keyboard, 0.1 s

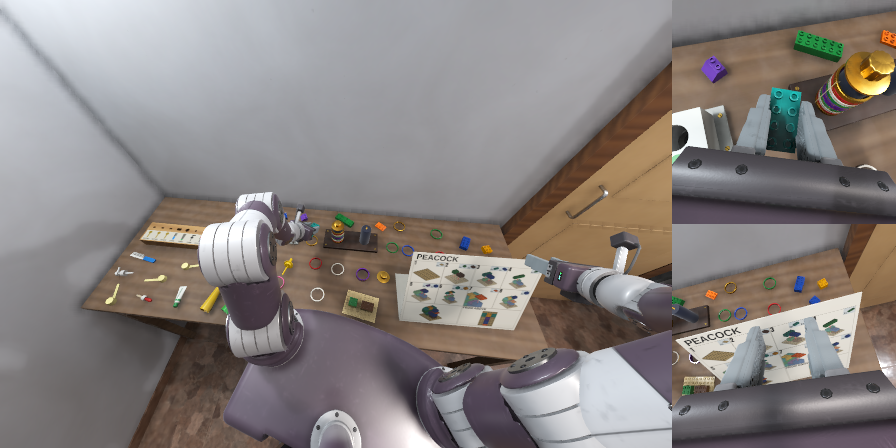R 498 485 244, 12 70 70, 99 0 -17, 43. L -99 786 560, 36 70 62, 86 1 -51, 30. Base. Camera 904, 0 80 59, 100 0 0

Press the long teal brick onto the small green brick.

L> x10 B -10 -19 0.8
